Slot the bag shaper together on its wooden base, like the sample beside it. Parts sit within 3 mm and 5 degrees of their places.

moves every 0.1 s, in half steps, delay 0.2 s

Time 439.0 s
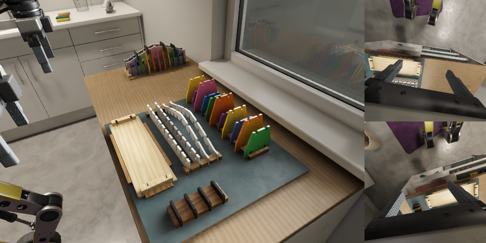C538 R414566326500600500462500593110e404524256 L395559403500600500462500593110e344517453

hold
B504500505
B515500519
B530501537
R505502504 B542502552
R503502505 L503502505 B550503562
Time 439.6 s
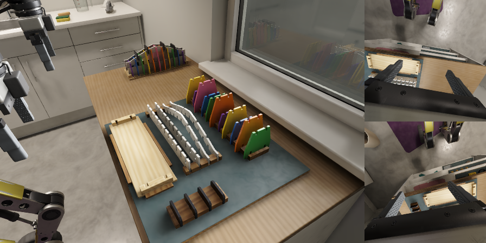C538 R417566331500600500459500591110e408524259 L395559407500600501459500591110e343517455

L499500503 B552503565
B548503560
B540502550
B527501535
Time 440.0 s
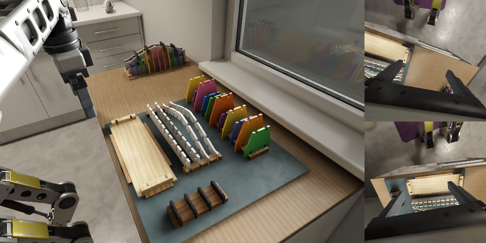C538 R437566360500600500443500582110e439524286 L402559432500600500443500582110e341517467

B513500517
hold
R499498494 L500498496
hold
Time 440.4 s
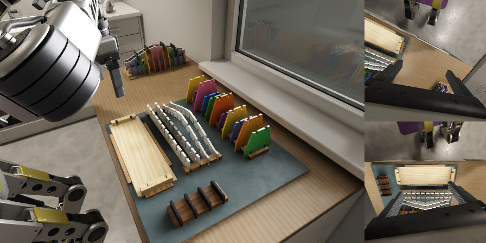C538 R444566376500600500436500577110e456524306 L403560444500600500436500577110e339517475

hold
hold
hold
R504504502500508500460
R510508506500516500460
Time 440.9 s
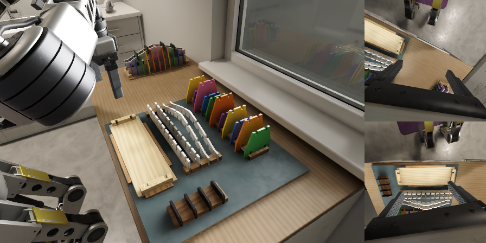C538 R444566375500600500436500577110e456524304 L402559443500600500436500577110e339517475

R519514510500530500460
R526518513500542500460
R530522515500550500460
R531524517500552500478
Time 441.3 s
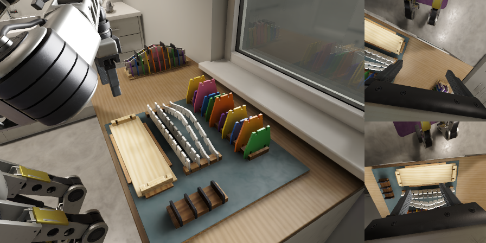C538 R446568376500600500446500584069e456524305 L403559443500600500436500577110e339517475

R532522516500554500500e501496511
R532522516500554500500
R531522517502552499500
R531524517502552499500
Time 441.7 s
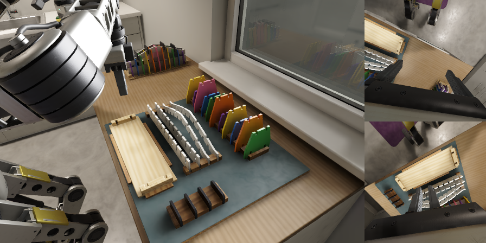C538 R453572379500600500482500598016e457525308 L403559443500600500436500577110e339517475

R532524516500552500500
R532522516500552500500
R531522517500552500500
R531526517500554500500
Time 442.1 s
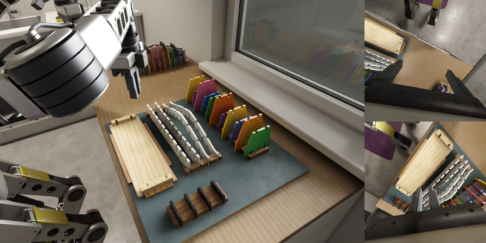C538 R460577383500600500521500598016e458525311 L403559443500600500436500577110e339517475

R531536517500554500500e504502519
R531552517500552500500
R532576516501552497500
R530596515501552497500
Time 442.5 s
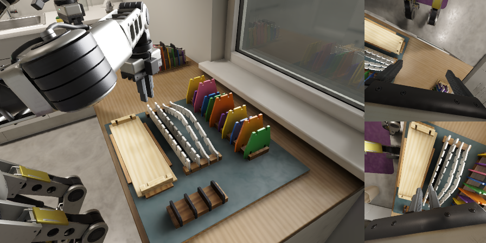C538 R466584387499600500558500582016e459526315 L403559443500600500436500577110e339517475

R526600513500546500500
R522590510500536500500
R514568508502522499500e506522519
R506542503502510499500
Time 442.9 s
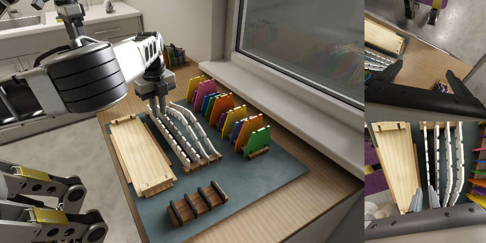C538 R472602390500600500584500555016e462533320 L403559443500600500436500577110e339517475

R501518502
hold
hold
hold
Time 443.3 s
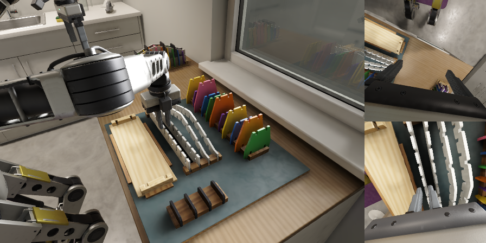C538 R474613391500600500589500546016e462536323 L403559443500600500436500577110e339517475

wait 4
R499506498
R501516497
R501532497498500501500
R500542500
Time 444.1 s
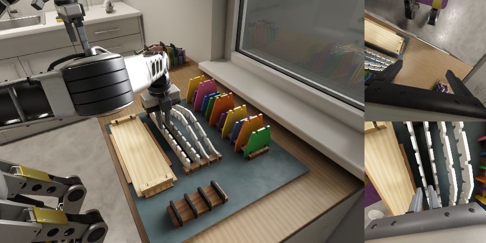C538 R474613391500600500589500546016e462537323 L403559443500600500436500577110e339517475

R499536503
R501522502
R500510500
hold
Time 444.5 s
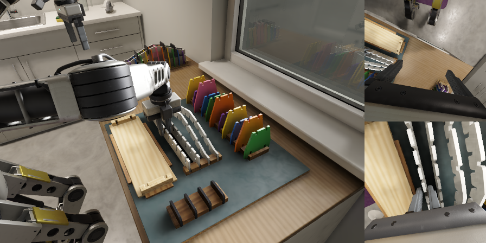C538 R474620391500600499589501546016e463540325 L403559443500600500436500577110e339517475

hold
R500500500500500500484
hold
hold
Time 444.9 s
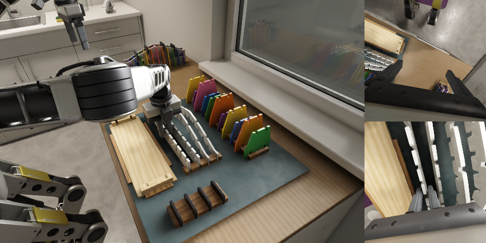C538 R474622391500600500589500546016e463540325 L403559443500600500436500577110e339517475

hold
R500496500
R500476500
R497458499
R484464493
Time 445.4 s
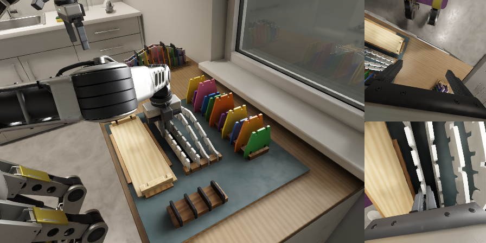C538 R474622391500600499589500546006e463540325 L403559443500600500436500577110e339517475

R467480482
R440484468e493480460
R415480456
R403478452
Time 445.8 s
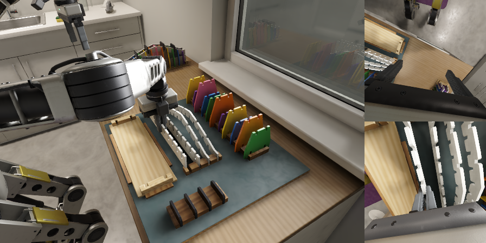C538 R471615389500600500589500546006e463537321 L403559443500600500436500577110e339517475

R405480451
R427492461
R454504476
R478520490
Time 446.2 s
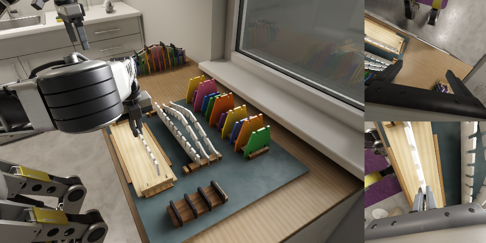C538 R452611379500600500589500546006e461534311 L403559443500600500436500577110e339517475

R492526498
R500518500
hold
R500500500
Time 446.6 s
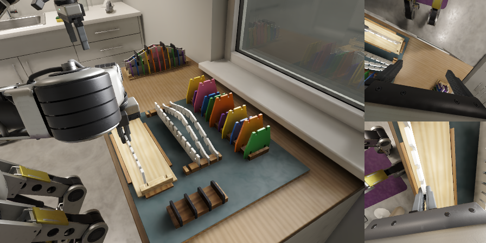C538 R445614376500600499589500546006e461536309 L403559443500600500436500577110e339517475

hold
hold
R499502503503500501500
R500506504505500501500
R501508502504500500500
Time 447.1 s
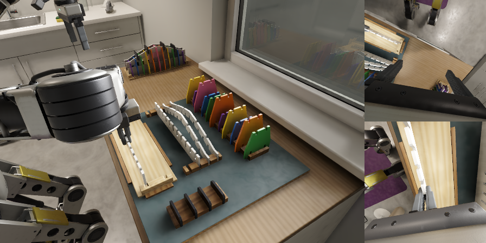C538 R445615376500600500589500546006e461536309 L403559443500600500436500577110e339517475

R500508500
R501506497e499496503
R501504497
R501506497
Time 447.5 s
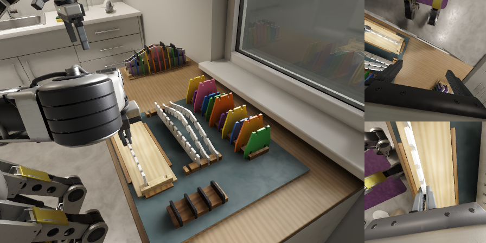C538 R445616376500600502589499546006e461537309 L403559443500600500436500577110e339517475

R502512499500500500500
R501518502
R498520501497500499500
R498514501
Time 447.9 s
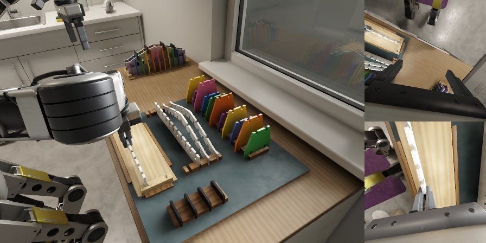C538 R446618376500600502589499546006e461537309 L403559443500600500436500577110e339517475

hold
R500504500
hold
R500506500501500502510
hold
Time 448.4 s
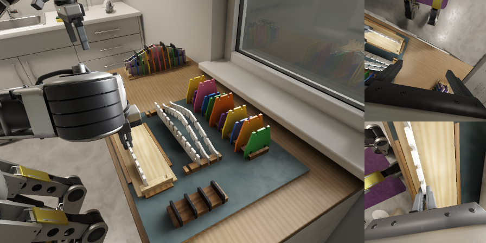C538 R446620376501600500589499546006e461538311 L402559443500600500436500577110e339517475

hold
hold
R498494501
R500472500
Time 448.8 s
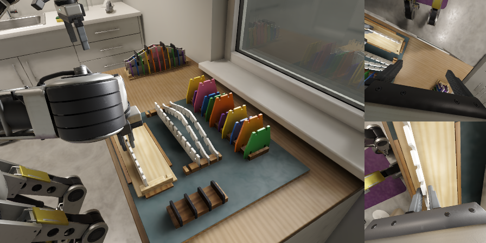C538 R446621376500600500589500546016e461538311 L403559443500600500436500577110e339517475

R501452502
R503452501
R509464504
R529480514
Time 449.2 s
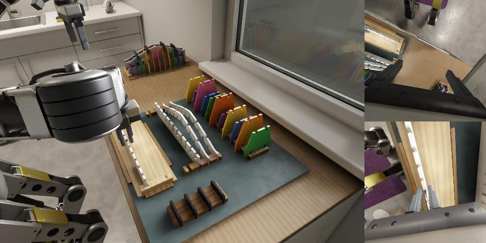C538 R446614376500600501589500546016e461536310 L403559443500600500436500577110e339517475

R549492525
R566498534e505494529
R577498539e505494534
R582496543e506496538
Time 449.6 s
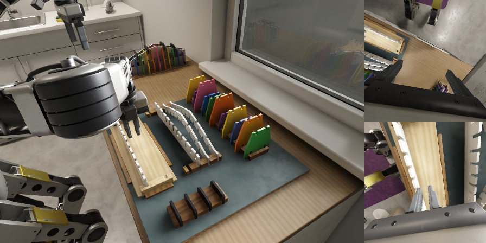C538 R453610380500600501589500546016e460535310 L403559443500600500436500577110e339517475

R582496543
R581496541
R575496538
R557498527
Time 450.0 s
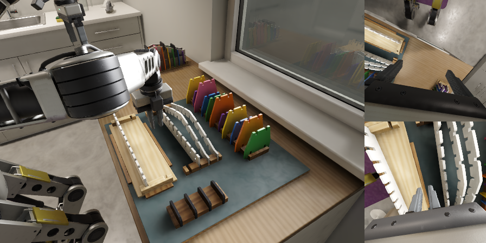C538 R471609389499600500589500546016e462534319 L403559443500600500436500577110e339517475

R535500517
R517512509
R506522503
R502520499
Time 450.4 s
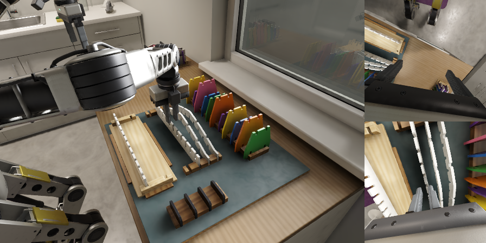C538 R481609394499600500589500546016e462536327 L403559443500600500436500577110e339517475

hold
hold
hold
R498506501499500498500
R497516502
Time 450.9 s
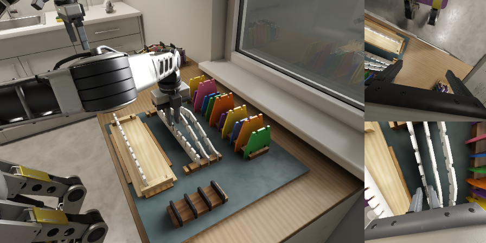C538 R482613394500600501589500546016e463538327 L403559443500600500436500577110e339517475

R499532503
R501542502
R500538500
R500522500
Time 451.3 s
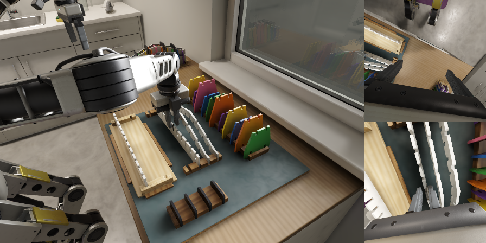C538 R481616395501600500589499546016e463539328 L403559443500600500436500577110e339517475

R499510498
hold
R500500500
R500500500500500500484
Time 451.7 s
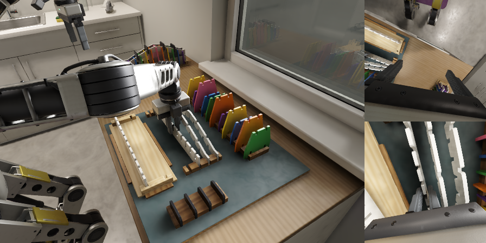C538 R481622395501600500589500546016e463542329 L403559443500600500436500577110e339517475

hold
R500500500
hold
R500496500
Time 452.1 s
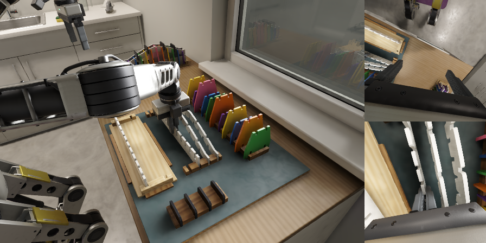C538 R481622395501600500589500546006e463542329 L403559443500600500436500577110e339517475

R500476500
R497458499
R488464495
R474482487e497480483
R451490475
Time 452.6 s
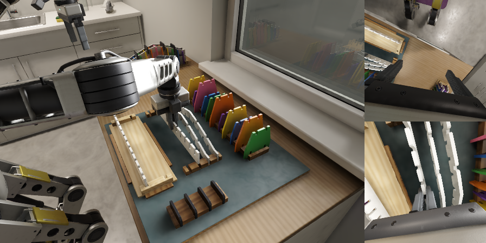C538 R481616394501600500589499546006e463540328 L403559443500600500436500577110e339517475

R431486464
R421484458
R423486461
R442490471
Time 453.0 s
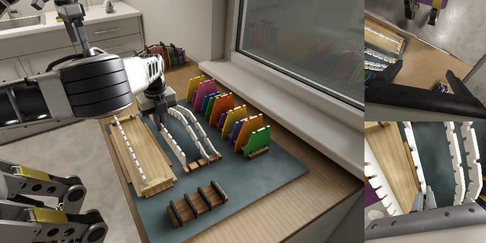C538 R469613388501600500589499546006e462536321 L403559443500600500436500577110e339517475

R463496480
R482510489
R494522497
R500518500
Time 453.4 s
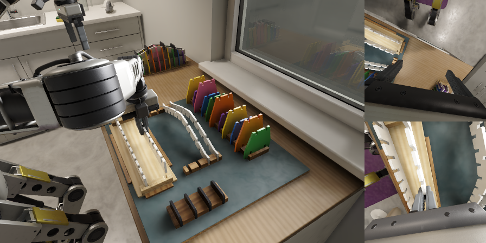C538 R458612383501600500589499546006e461535314 L403559443500600500436500577110e339517475

R501508502
hold
hold
hold
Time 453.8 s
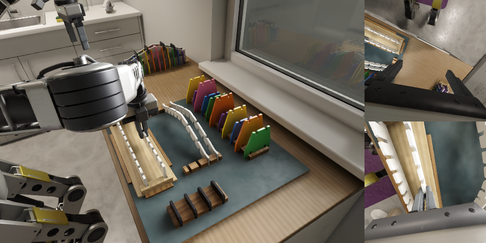C538 R458615383501600500589500546006e462536315 L403559443500600500436500577110e339517475

R500492500501500502500
R500488500503500501500
R500490500503500501500
R500496500
hold
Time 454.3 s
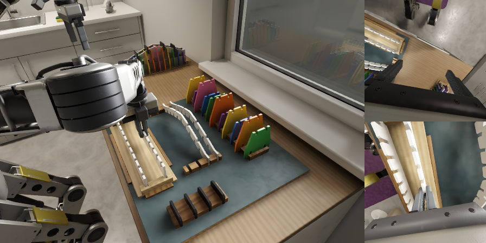C538 R458614383500600501589500546006e461536314 L403559443500600500436500577110e339517475

hold
R501500502503502501500
R499504503
R498506501503500501500
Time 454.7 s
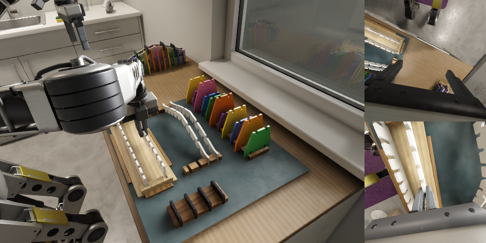C538 R458613382500600501589500546006e461536313 L403559443500600500436500577110e339517475

R499508498
R501508497
R502508496
R502508496
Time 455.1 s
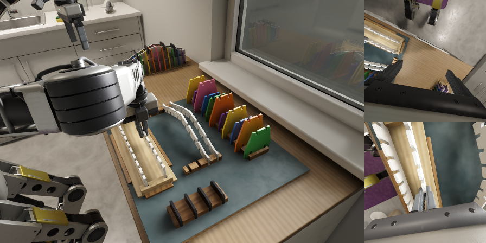C538 R458614383500600503589499546006e461537313 L403559443500600500436500577110e339517475

R501512497500500500500e500498504
R500520500498500501500
R498524501497500499500
R500518500
